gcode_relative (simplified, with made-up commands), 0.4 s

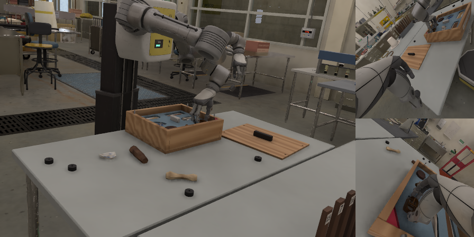R 397 -63 88, 1 -3 -100, -39 -92 2, 44, tips 13 19 134, 26 79 135, 7 79 135, -11 47 60. L 376 484 212, 0 0 -100, -58 82 0, 23, tips 15 -24 123, 17 -78 124, 7 -47 80, -11 -43 71. Base. Camera 896 -1400 529, -40 87 -30, 89 45 10

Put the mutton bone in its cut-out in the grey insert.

T1 G91 G1 X0.0 Y0.0 Z0.0 A0.0 B0.0 C0.0 S54.2
T1 M100 (thumb) -0.5 -4.2 0.2
T1 M100 (index) 0.0 5.8 0.0
T1 M100 (middle) 0.0 5.8 0.1
T1 M100 (ring) 0.0 -2.4 6.9
T2 G91 G1 X0.0 Y0.0 Z0.0 A0.0 B0.0 C0.0 S23.1
